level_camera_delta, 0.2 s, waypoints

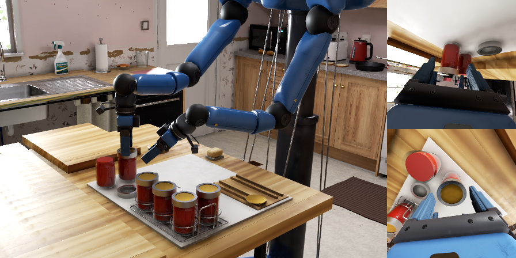R -223 544 1497, 0 100 0, -3 0 100, 83. L -142 561 1480, -72 68 15, -20 1 -98, 76. Base. Camera 669, 0 30 95, 100 -1 0

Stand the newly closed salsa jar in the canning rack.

R500504500500500500477 L500500500 B500500500
